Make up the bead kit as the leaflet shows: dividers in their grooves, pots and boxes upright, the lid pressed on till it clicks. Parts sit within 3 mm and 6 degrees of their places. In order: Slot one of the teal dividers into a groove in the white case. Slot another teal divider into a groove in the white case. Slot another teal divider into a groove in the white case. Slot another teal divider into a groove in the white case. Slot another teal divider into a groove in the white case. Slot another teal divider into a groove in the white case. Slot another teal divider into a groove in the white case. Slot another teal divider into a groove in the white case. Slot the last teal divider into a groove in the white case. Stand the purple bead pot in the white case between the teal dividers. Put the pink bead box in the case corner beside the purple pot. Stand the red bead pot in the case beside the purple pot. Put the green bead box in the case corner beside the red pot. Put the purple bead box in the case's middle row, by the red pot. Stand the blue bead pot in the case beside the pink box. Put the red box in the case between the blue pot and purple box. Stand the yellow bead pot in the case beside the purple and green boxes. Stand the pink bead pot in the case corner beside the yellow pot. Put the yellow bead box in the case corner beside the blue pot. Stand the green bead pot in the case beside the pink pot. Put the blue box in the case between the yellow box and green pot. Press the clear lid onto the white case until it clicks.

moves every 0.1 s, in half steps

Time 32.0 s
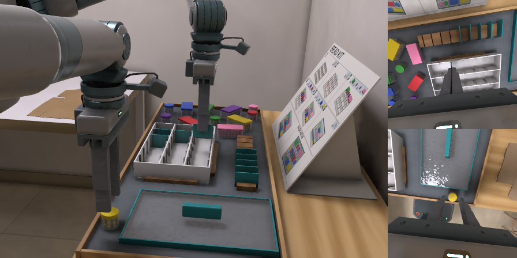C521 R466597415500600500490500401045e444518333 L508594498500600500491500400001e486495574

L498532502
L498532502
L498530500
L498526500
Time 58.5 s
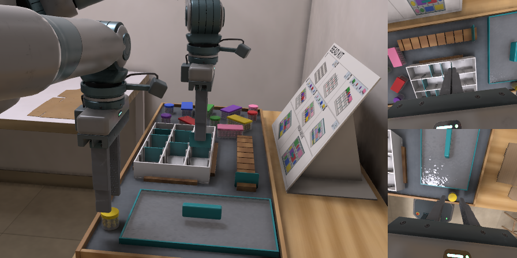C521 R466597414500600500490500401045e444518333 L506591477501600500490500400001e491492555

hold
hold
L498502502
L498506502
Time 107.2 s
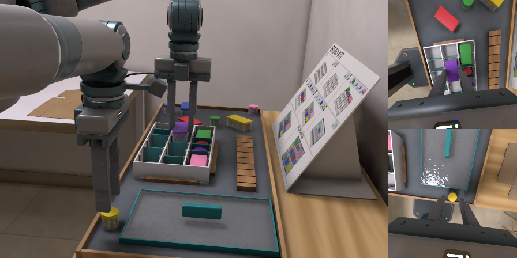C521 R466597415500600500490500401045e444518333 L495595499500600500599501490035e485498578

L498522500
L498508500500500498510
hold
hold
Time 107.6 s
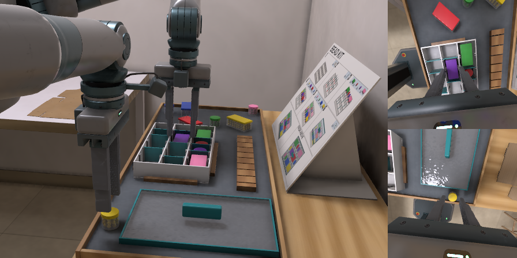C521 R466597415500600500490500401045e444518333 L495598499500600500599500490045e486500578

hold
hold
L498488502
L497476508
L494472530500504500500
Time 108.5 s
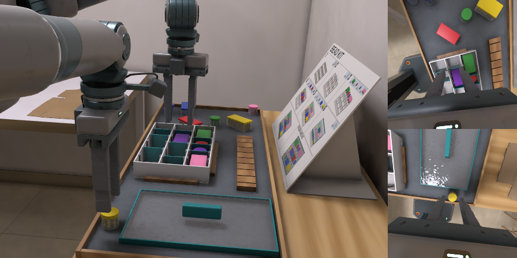C521 R466597415500600501490501401045e444518333 L493593513501600500597499475045e477499592

L473498656500572500500e390538639
L473498658502576500500
L473498658502576500500
L475498660502576500500
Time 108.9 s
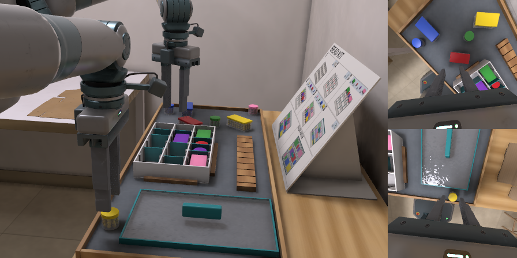C521 R466597415500600500490500401045e444518333 L489593539501600499577499436045e456507616

L473500658502574500500
L476504646504564500500
L477508627504550500500
L484514591504530500500
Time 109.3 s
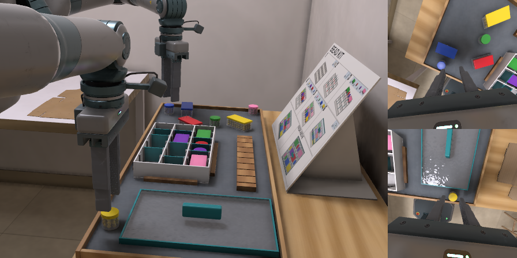C521 R466596415500600500490500401045e444518333 L485594565501600499547499412045e432519632

L491518557
L496514526
hold
L498500502502500500500
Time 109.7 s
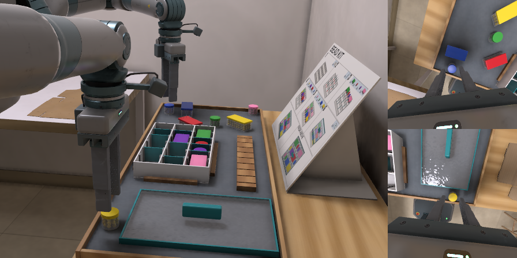C521 R466597415500600500490500401045e444518333 L484597572500600500541499409045e426523635

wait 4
L498498498
L498498496
hold
hold
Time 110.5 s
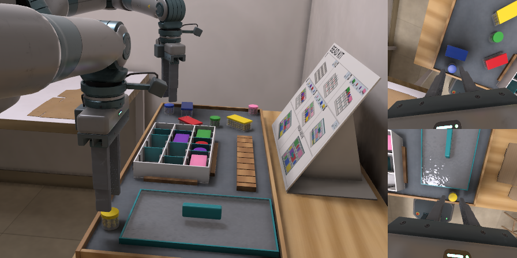C521 R466597415500600500490500401045e444518333 L484597572500600500541500409045e426523634

hold
L498512500
L498526500
L496536500
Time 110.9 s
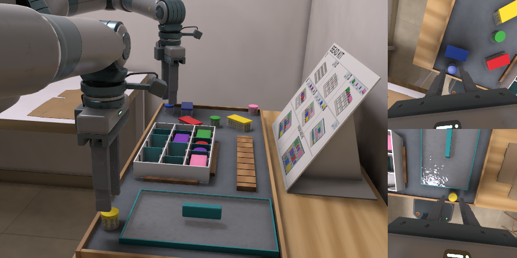C521 R466597415500600500490500401045e444518333 L484600572500600500541500409045e426524634

L498532500
L498520500
L498508500500500500460
L498500500500500500460
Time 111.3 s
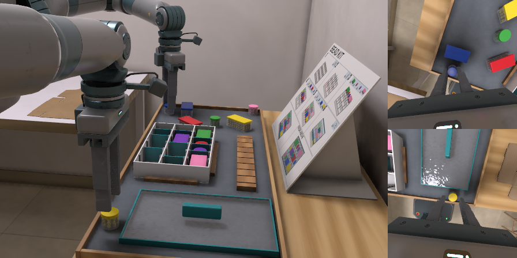C521 R466597415500600500490500401045e444518333 L484603572500600500541500409029e427524634

L498498500500500500471
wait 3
L498496498
L498484498
L498468498
L499444494
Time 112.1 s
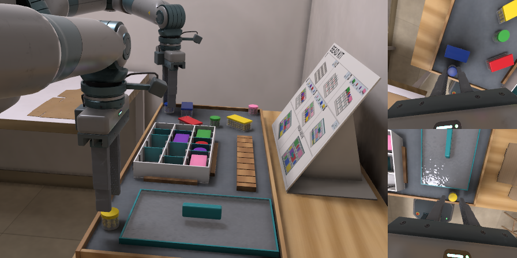C521 R466597415500600500490500401045e444518333 L484601572500600500541500409029e427524634

L498430482
L500432450e542456481
L503444414e575440466
L508464376e613426441
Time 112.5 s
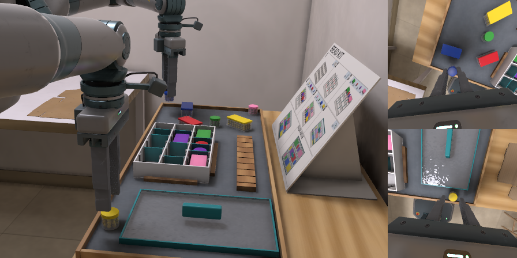C521 R466596415500600500490500401045e444518333 L484591565500600500541500409029e432519632

L510480352e633426423
L509494338e645430402
L508498334e644436384
L508498332e637444375
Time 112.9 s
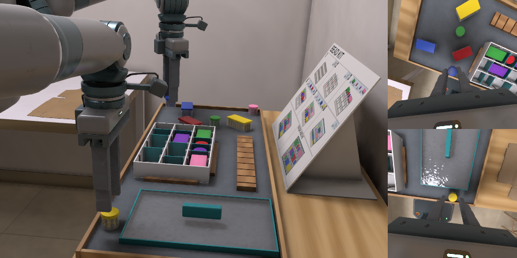C521 R466597415500600500490500401045e445518333 L486589540500600501542501409029e456506617

L510498334e628454362
L510498332e619462353
L510498334e607470346
L510498334e596476341
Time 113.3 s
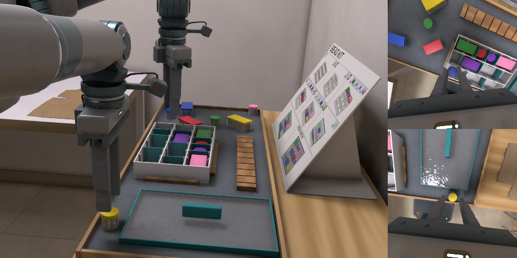C521 R466597415500600500490500401045e444518333 L488588512500600501542501409029e477498592

L510500334e582482340
L510500334e570490337
L510500336e558498340
L511500346e545502351
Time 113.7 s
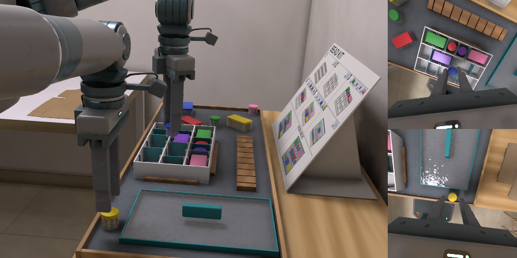C521 R466597415500600500490500401045e444518333 L490589484500600501541501409029e489495564

L509502366
L506508402
L503512438
L503510470
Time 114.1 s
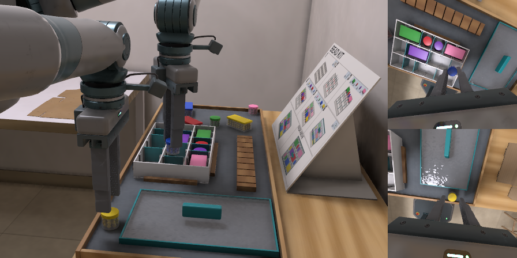C521 R466597414500600500490500401045e444518333 L491590464500600501541501409029e494496545

hold
L500500498
hold
hold
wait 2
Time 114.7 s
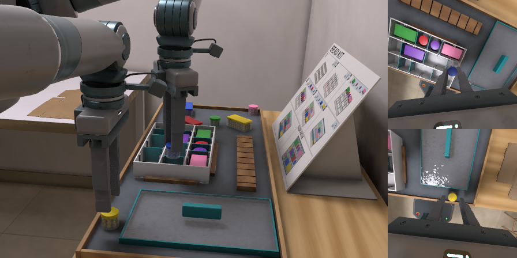C521 R466597414500600500490500401045e444518333 L491591463500600500541500409029e494497544

L500498504
L500498506
hold
hold
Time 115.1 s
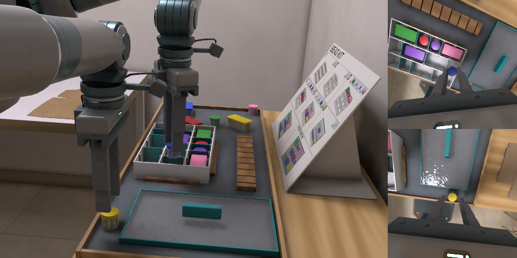C521 R466597414500600500490500401045e444518333 L492591463500600500542500409029e494497544

hold
hold
L496516502
L496530502
L496540502
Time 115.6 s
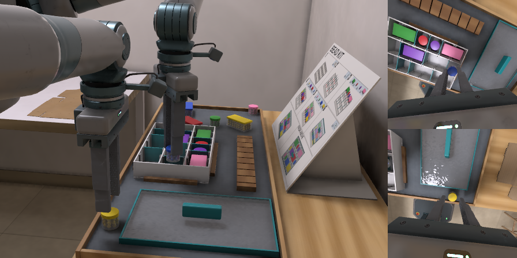C521 R466597414500600500490500401045e444518333 L491593463500600500541500409029e495498544

L496534502
L498522502
L498510502500500500511
L498502502
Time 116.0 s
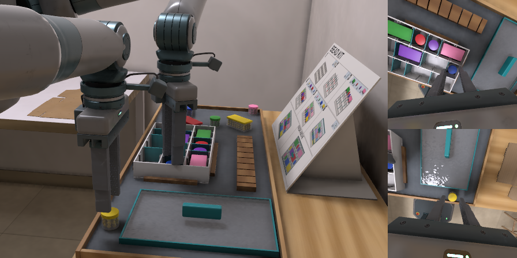C521 R466597414500600500490500401045e444518333 L491598463500600500541500409040e496501543

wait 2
L498496502
L498486502
L499476508
L501472530e491480531
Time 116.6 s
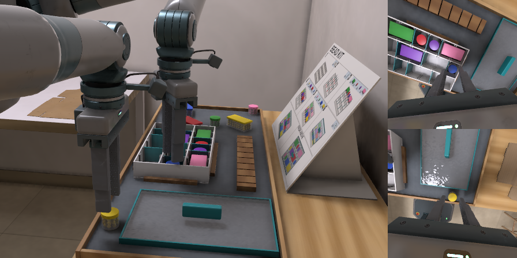C521 R466597414500600500490500401045e444518333 L491596464500600500541500409040e495500544

L505476561500498500540
L512484599500494498540
L515492630500488500529
L518496650500486500500e460504647
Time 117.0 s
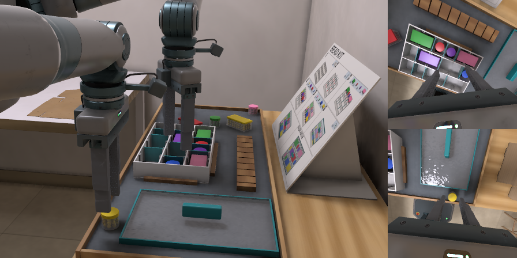C521 R466597414500600501490501401045e444518333 L493593481500600500545500411084e492498558

L517498660500484500500e447508654
L517498662500484500500e435508653
L517498662500484500500e428518646
L519498662502484500500e420522642
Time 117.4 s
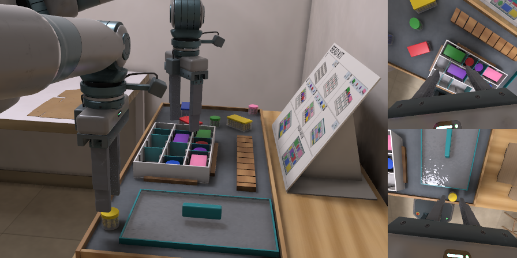C521 R466597415500600500490500401045e444518333 L496593505500600499552499415084e482500585

L519500658502484500500e415528633
L516504648502486500500e416526613
L513508628502488500500
L508514593
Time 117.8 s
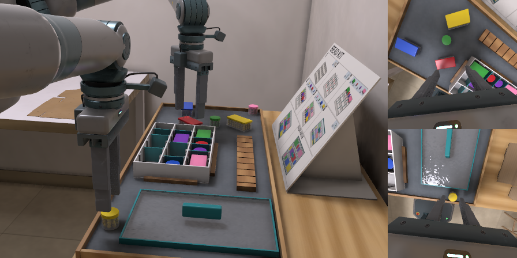C521 R466597415500600500490500401045e444518333 L500594533500600499560499420084e467504606

L507518557
L504516526
hold
hold
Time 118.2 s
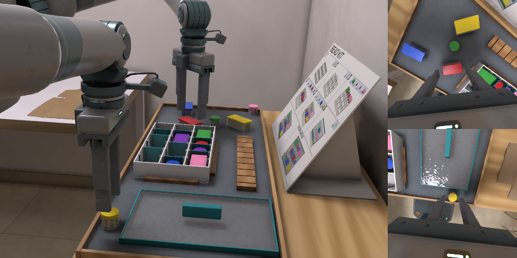C521 R466597415500600500490500401045e444518333 L501597538500600500561500420084e463507611

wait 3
L496496498
hold
hold
L498498498
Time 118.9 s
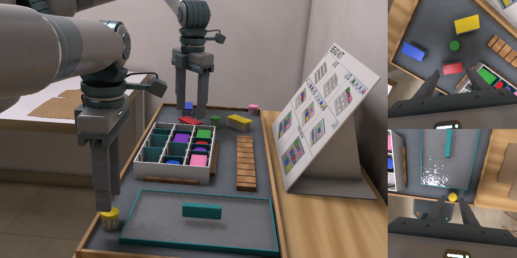C521 R466597415500600500490500401045e444518333 L500597538500600500561500420084e463507611

hold
hold
L498514500500498500500
L498526500500496500500
L496536500
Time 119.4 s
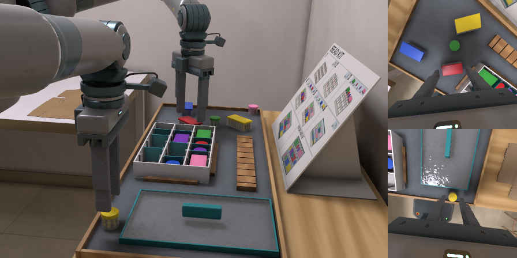C521 R466597415500600500490500401045e444518333 L500600537500600500562500421084e463508610

L496530498
L498520500
L498508498500500500460
L498500500500500500460
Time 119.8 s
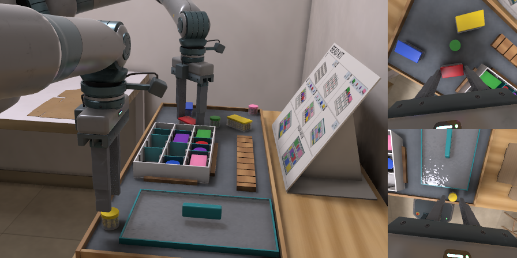C521 R466597415500600500490500401045e444518333 L500603537500600500562500422075e464510610

L498498498500500500460
L498498500500500498490
L498498500500500498490
L498498500500500500490
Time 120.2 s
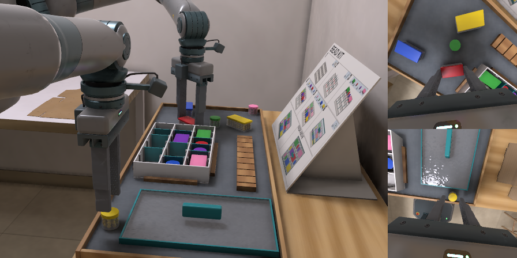C521 R466597415500600500490500401045e444518333 L500603537500600500562500422069e464510610

L498496500
L498486500
L498472498
L498452498e494476499
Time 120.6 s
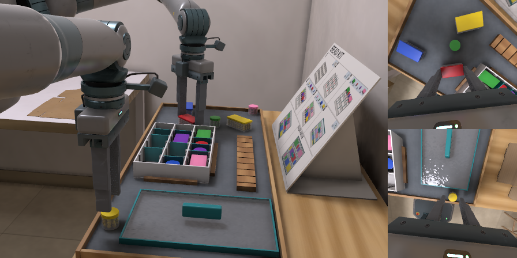C521 R466597415500600500490500401045e444518333 L500601537500600500562500422069e464510610

L497436492500502500500e494466498
L493434467500510500500
L489442435500522500500
L487460397500538500500
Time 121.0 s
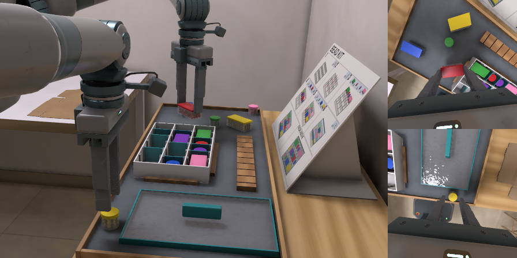C521 R466596415500600500490500401045e444518333 L499590531500600500556500417069e465504608

L483476368500552500500e579466398
L480490352500562500500e587468377
L479494346500564500500
L477498344498564500500
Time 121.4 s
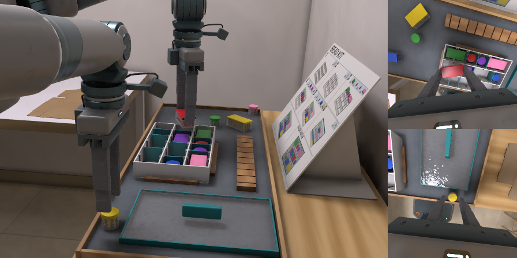C521 R466597415500600500490500401045e444518333 L497588506500600501524501403069e479498589

L479498348498562500500e570494359
L479502362498554500500e557496370
L484504382498542500500
L487508417498524500500
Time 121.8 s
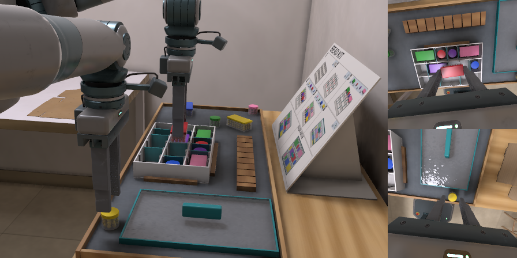C521 R466597414500600500490500401045e444518333 L494589483500600501493501400069e489497566

L492512449498512500500
L494508477
hold
L498500500
hold
